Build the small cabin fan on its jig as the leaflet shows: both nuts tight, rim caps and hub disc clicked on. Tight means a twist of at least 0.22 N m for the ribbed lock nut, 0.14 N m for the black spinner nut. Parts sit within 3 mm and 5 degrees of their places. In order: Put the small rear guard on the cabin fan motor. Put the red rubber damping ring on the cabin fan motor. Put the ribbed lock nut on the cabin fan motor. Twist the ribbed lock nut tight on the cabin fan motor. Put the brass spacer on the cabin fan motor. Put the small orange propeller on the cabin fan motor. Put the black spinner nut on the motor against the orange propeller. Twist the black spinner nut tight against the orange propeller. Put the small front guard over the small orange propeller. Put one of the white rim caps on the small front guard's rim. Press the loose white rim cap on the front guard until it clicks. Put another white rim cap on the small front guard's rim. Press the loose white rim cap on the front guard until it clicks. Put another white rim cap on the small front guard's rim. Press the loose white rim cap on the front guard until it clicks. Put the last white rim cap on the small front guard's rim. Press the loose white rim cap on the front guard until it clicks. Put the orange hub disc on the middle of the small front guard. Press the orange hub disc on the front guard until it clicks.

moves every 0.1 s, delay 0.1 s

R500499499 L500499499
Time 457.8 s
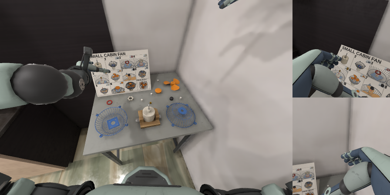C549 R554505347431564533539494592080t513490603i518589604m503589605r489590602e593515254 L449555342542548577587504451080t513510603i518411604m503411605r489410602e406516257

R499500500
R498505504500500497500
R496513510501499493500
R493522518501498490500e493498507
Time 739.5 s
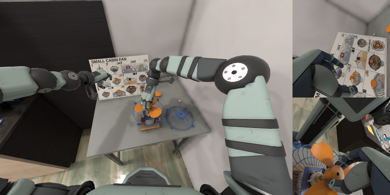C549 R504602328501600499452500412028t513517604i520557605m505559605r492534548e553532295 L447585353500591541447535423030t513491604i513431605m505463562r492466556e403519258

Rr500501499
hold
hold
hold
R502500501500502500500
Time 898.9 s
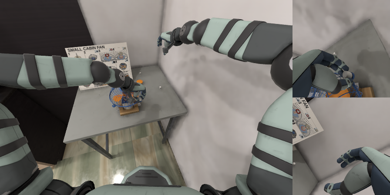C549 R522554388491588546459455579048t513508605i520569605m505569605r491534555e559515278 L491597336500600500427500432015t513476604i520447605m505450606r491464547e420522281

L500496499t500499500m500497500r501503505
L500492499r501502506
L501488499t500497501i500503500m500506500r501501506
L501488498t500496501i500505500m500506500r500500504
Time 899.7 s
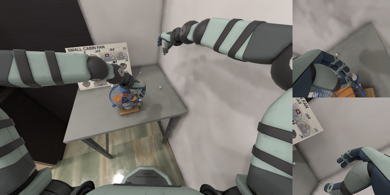C549 R522554388491588546459455579048t513508605i520569605m505569605r491534555e559515278 L491592335500600500427500432006t513471605i520452605m506453605r492466555e420520279

L501500498t500494500
Lt500496499i499503499m500503499
Lt501490497i498505498m499505498r500500499
Lt501487495i498506498m499506497r500500497
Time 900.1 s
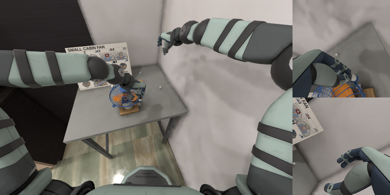C549 R522554388491588546459455579048t513508605i520569605m505569605r491534555e559515278 L491592335500600500427500432000t513466605i520457606m506458606r492466555e420520279

L500500499t502482492i498508496m499508495
Lt502484493i498508497
Lm499507496r500500498
Lt501485493r500500498
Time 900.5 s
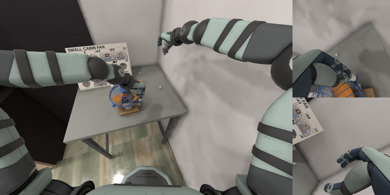C549 R522554388491588546459455579048t513508605i520569605m505569605r491534555e559515278 L491592335500600500427500432000t513462604i520458605m506460604r492466552e420520279

L500502499t501486494r500500498
L500505499r500500498
L500507499t502486493r500500498
L500507499r500499498
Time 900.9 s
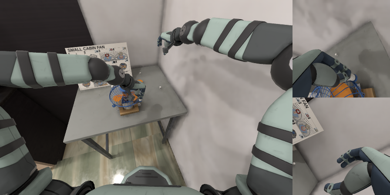C549 R522554388491588546459455579048t513508605i520569605m505569605r491534555e559515278 L491593335500600500427500432000t513462604i520458605m505460604r492466550e420520280

L500508498r500499498
L500508499t501486494
L500509499r500499499
Lr500499499
hold
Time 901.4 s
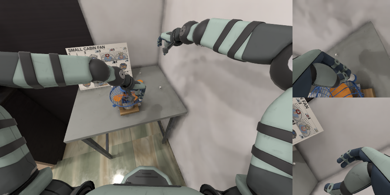C549 R522554388491588546459454579048t513508605i520569605m505569605r491534555e559516279 L491594336500600501427501432000t513462603i520458605m505460604r492465548e420521281

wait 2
L500501500
L500500499
L500494499t501492497i498505498m500503498r500500502
L500486498t500501500i500496501m500496500r500502505
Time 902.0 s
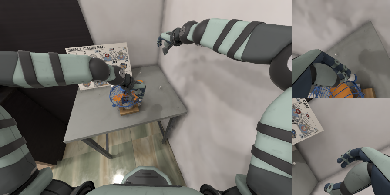C549 R522554388491588546459455579048t513508605i520569605m505569605r491534555e559516279 L491593335500600500427500432000t513462603i520458605m505460604r492464547e421520280

L500479499t500507501i501493501m500492501r500502506
L500478499t500507501i501493501m500493501r500501505
L501486499i500494501r500500504
Li499499499
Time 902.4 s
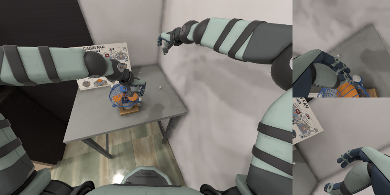C549 R522554387491588546459454579048t513508605i520569605m505569605r491534555e559515278 L491587335500600500427500432001t513467604i520453606m505453605r492466553e420518277

L500499500
Li500501499
R500501499t500502500i500498500m500498500 L498498499
R500510503t500505500i500495500m500495500 L489493503502497499500
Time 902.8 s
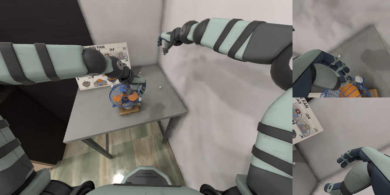C549 R522554388491588546459455579048t513508605i520569605m505569605r491534555e559515278 L491585335500600500427500432005t513469605i520452605m505452606r492466555e421518276

R500523508501501501500t500509500m500495500 L478487508505494499500
R500536513t500505500i500495500m500495500 L466481513507491499500
R501544514500501501500t500504500i500495500m500495500 L458477516508489499500
R502548513496501500500t500504500m500495500 L454475517509488499500
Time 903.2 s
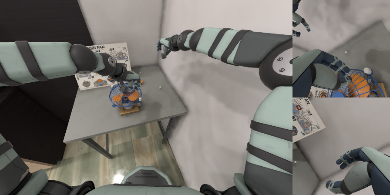C549 R522563391491588547460454579037t513515605i520564605m505564605r491534555e559519283 L483581339501600506432505427005t513469605i520451606m505452606r492466555e415517272

R503550510491501499500t500504499i499499500m500498499 L454474517509488500500
R504550506486501498500t500501500i499500500m500499500 L454473517509488500500e481504485
R506550504483502498500t500501500m500499500 L454474517509487499500
R507551502481502497500t500506499i500497499m500496499r500500499 L454474517509487499500e483509490
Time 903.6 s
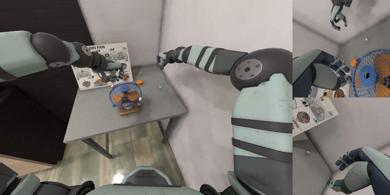C549 R524584396493593536461464585029t513519604i520561605m505560605r491534555e557529292 L463570347500598519446516417005t513469605i520451606m505452606r492466555e406518264

R506551501481501497500t500501500i500499500m500499500r501500500 L455474517509488500500e484511494
R507549500482501497500t500502500m500499500 L457474517509488500500e485512497
R506546498484502498500t500498501i500500501m500502501r500500501 L458476516509488499500e487511499
R505540496490501499500 L464479513508490499500e491508499
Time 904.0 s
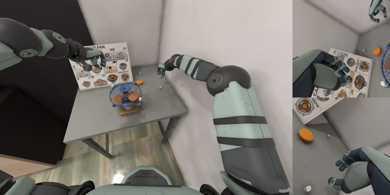C549 R527606396497600509462491592026t513521604i520560605m505558605r492534555e553544301 L444559355498595531462528412005t513469605i520451606m505452606r492466555e399522260

R504534494 L469482511507492500500
R503526493t500499500 L477485508505493500500
R502518494500500500500 L484488505504495500500
R502509496 L491493503
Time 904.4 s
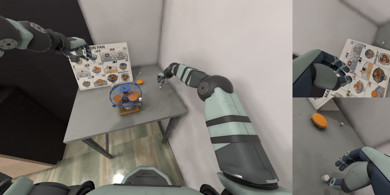C549 R528621394498600500463500593028t513519605i520560605m505560605r491534556e553552304 L430552360495592540474537411005t513469605i520451606m505452606r492466555e396525258

R501503498 L497498501501499500500
hold
L502499498
hold
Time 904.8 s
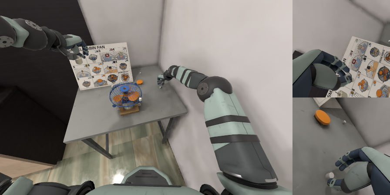C549 R528624394498600499463500593028t513519605i520560605m505560605r491534556e553553304 L427550362494591541476539411005t513469605i520451606m505452606r492466555e396525258

hold
R501499498 L502499498
R502499498 L503499498
hold
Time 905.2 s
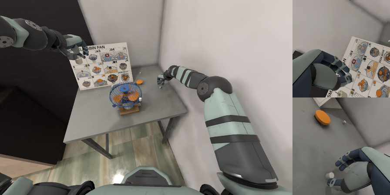C549 R528624393498600499463500593028t513519605i520560605m505560605r491534556e553553304 L428550361494591541476539411005t513469605i520451606m505452606r492466555e396525258

hold
hold
R502506500
R502514501
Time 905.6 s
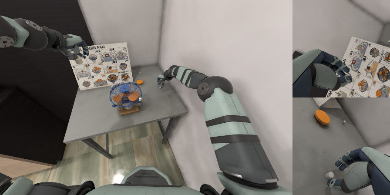C549 R528624394498600500463500593028t513519605i520560605m505560605r491534556e553553304 L428550361494591541476539411005t513469605i520451606m505452606r492466555e396525258

R502516500 L501499499
R501514499
R501507499
hold
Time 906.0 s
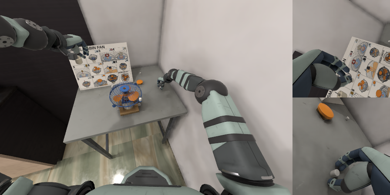C549 R529631394498600499463500593028t513519605i520560605m505560605r491534556e553557305 L428550361494591541476539411005t513469605i520451606m505452606r492466555e396525258

hold
hold
Rt500504500i500496500m500496500
Rt500506500i500494500m500495500
Rm500495500
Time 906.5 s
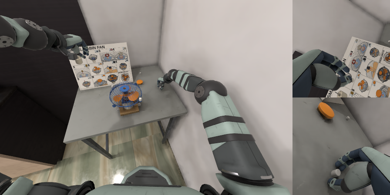C549 R529631394498600499463500593025t513520605i520558606m505558606r491534556e553558305 L428550361494591541476539411005t513469605i520451606m505452606r492466555e396525258

Rt500505500i500494500m500494500
Rt500505500i500494500m500495500
Rt500505500i500494500m500494500
Rt500505500i500494500m500494500
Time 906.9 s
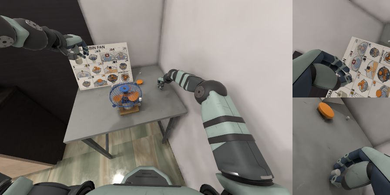C549 R529631394498600499463500593011t513527605i520551606m505551606r491534556e553558305 L428550361494591541476539411005t513469605i520451606m505452606r492466555e396525258

Rt500505500i500494500m500494500
Rt500503499i500498499m500498499
Rt501509497i499496498m500497498r500500499
Rt501515494i499495497m500495496r500500497
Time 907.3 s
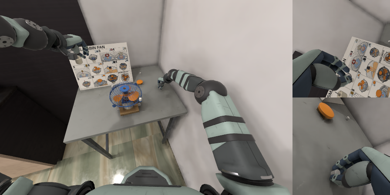C549 R529631394498600499463500593007t513528605i520547606m505548606r491534556e553558305 L428550361494591541476539411005t513469605i520451606m505452606r492466555e396525258

Rt501516494i499493497m500494496
Ri498492497m499493497
Rm499492496r500500498
Rr500500498
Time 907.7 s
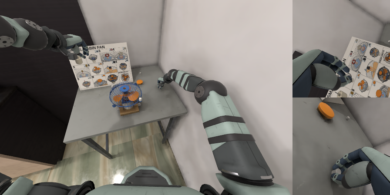C549 R529631394498600499463500593005t513531604i520547605m505549605r491534553e553558305 L428550361494591541476539411005t513469605i520451606m505452606r492466555e396525258

Rr500500498
hold
Rm500492497r500500498
hold
R501494498
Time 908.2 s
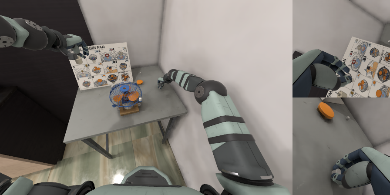C549 R529631394498600499463500593005t513531604i520548605m505548605r491534550e553558305 L428550361494591541476539411005t513469605i520451606m505452606r492466555e396525258

R501485498i499491497r500501498
R498473499502500500500
R492463498504498501500
R484457498507496501500
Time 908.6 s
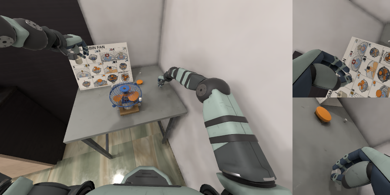C549 R528625394498600500463499593004t513530604i521547606m505548606r491535548e553554304 L428550361494591541476539411005t513469605i520451606m505452606r492466555e396525258

R477455498511494502500t502514495r500501499
R471455497514492502500
R468456494515491502500
R467459489511491502500
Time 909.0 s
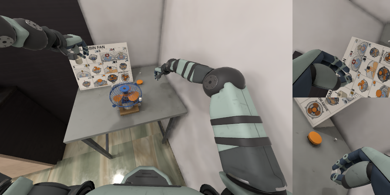C549 R519606394496599515455484588004t513530604i521546605m505548606r491536547e552542300 L428550361494591541476539411005t513469605i520451606m505452606r492466555e396525258

R467462484504491501500
R466467477496491498500
R465473470489490496500
R466479466485490495500
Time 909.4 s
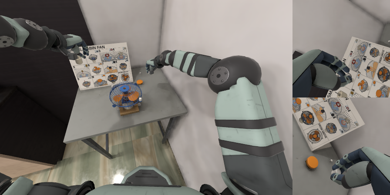C549 R504591388493597521444478580004t513530604i521546605m505548606r491536547e548532294 L428550361494591541476539411005t513469605i520451606m505452606r492466555e396525258

R468486466485491495500
R471495470489493496500
R476506476494496498500
R482513482497499499500
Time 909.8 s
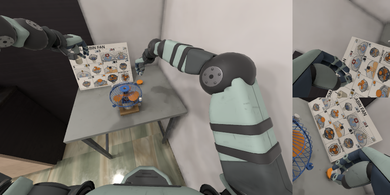C549 R490585375498600502433498574004t513530604i521546605m505548606r491536547e540530291 L428550362494591541476539411005t513469605i520451606m505452606r492466555e396525258

R487514489499500500500
R493511494
Rt503514495
R500501498
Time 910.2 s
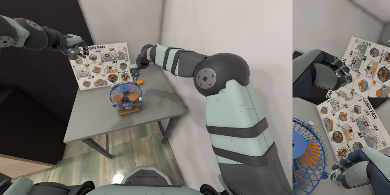C549 R484590370499600499432500574004t513530604i521546605m505548606r491536547e537530290 L428550362494591541476539411005t513469605i520451606m505452606r492466555e396525258

hold
hold
R501500499
R501502500
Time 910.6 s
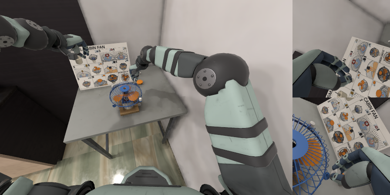C549 R483591369499600499432500574004t514530604i521547606m505548605r491536547e537530290 L428550362494591541476539411005t513469605i520451606m505452606r492466555e396525258

R501504501
R501505500
R501505499i497491496
R501505499
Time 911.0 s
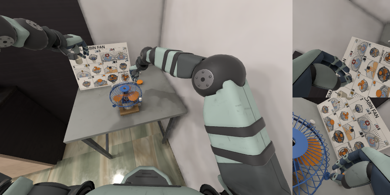C549 R483593370499600499432500574004t514530604i521547606m505548605r491536547e537531291 L428550362494591541476539411005t513469605i520451606m505452606r492466555e396525258

R501505499
R501505499
R501505499
R501505499
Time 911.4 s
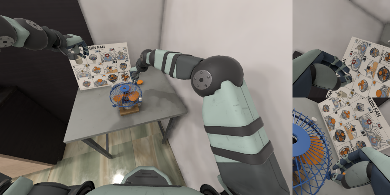C549 R483595370499600499432500574004t514530604i520547605m505547605r491536547e537531292 L428550362494591541476539411005t513469605i520451606m505452606r492466555e396525258

R501505498
R501507498
R501507498
hold
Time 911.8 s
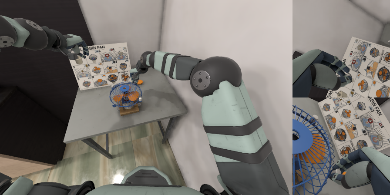C549 R483598370499600499433500574004t514530604i520546605m505547605r491536547e536532292 L428550362494591541476539411005t513469605i520451606m505452606r492466555e396525258

hold
Rt501512496i498493497m500494497
Rt500505499i499497499m500498499
Rt500499500i500501500m500501500
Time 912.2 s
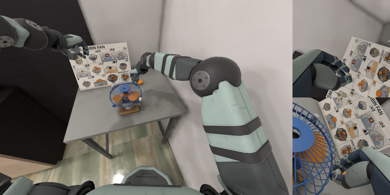C549 R483598370499600499433500574005t514530604i520546605m505547605r491536547e536532292 L428550362494591541476539411005t513469605i520451606m505452606r492466555e396525258

hold
R501500499i500501500m500501500
Rt501500500i500501500m500501500
Rt501498500i500502500m500502500
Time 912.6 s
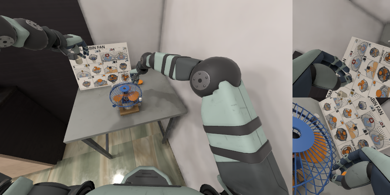C549 R483598370499600499432500574008t513528605i520548605m505549605r491536547e536532292 L428550362494591541476539411005t513469605i520451606m505452606r492466555e396525258

Rt501496500i500504500m500504500
Ri500503500m500504500
Rt500498500m500502500
hold
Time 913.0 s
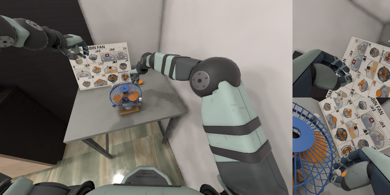C549 R483598370499600499432500574015t514524605i520551605m505553605r491536547e537532292 L428550362494591541476539411005t513469605i520451606m505452606r492466555e396525258

R501495499
R501490499t499502500i500499500m500499500r500498506
R501488499t499506500i500495500m500495500r500498509
R501488498m500495500
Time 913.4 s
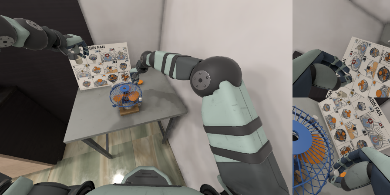C549 R483596370499600499432500574014t513525605i520551605m505552605r491534550e537532292 L428550362494591541476539411005t513469605i520451606m505452606r492466555e396525258

Rt500506500i500494500m500494500r500500504
R502497499t500505500i500494500m500494500
Rt500505500i500495500m500494500
R502501499t500505500
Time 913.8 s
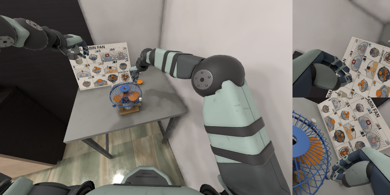C549 R483593370499600499433500574000t513532605i520545606m505545606r491534556e537531291 L428550362494591541476539411005t513469605i520451606m505452606r492466555e396525258

Rt500504499i499497499m500498499
Rt501510497i498494498m500495498r500500498
Rt501513495i498494497m500494496
R501499499t502517493i497491497m499492496r500500497
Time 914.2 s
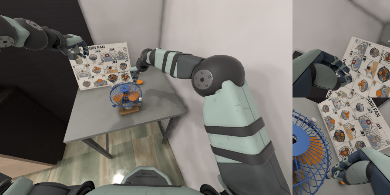C549 R484594370499600499432500574000t513536604i520542605m505542605r491534555e537531291 L428550362494591541476539411005t513469605i520451606m505452606r492466555e396525258

Rt501513495i498493498m499494497
Rt502516493i498492496m499493496r500500498
Rt501513495i498492497m500494497r500500498
Rt501510496i499495498m500496498r500500498
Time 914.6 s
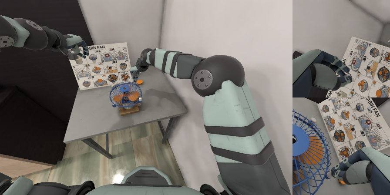C549 R484594370499600499432500574000t512537604i520540605m505541605r491534552e537531291 L428550362494591541476539411005t513469605i520451606m505452606r492466555e396525258

R501502499t501509496i499496498r500500498
R501505499t501509497i499497499r500501498
R501507498
R501509498t501512496i498495498m499495498
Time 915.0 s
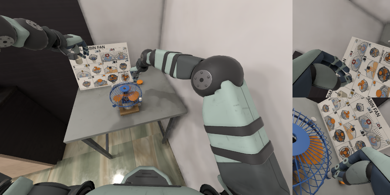C549 R484595371499600499433499574000t512536604i520540605m505540604r491534550e537531292 L428550362494591541476539411005t513469605i520451606m505452606r492466555e396525259

R501509499t501508497i499496498m500498499
R501509499r500500501
R501510499
hold
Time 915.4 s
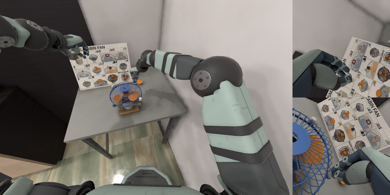C549 R483595371498600500433499574000t513536604i520540605m505540604r491535550e537532293 L428550362494591541476539411005t513469605i520451606m505452606r492466555e396525259

R501511498i498496499r500500501
hold
hold
R501500500500500500500
R501501500499500500500
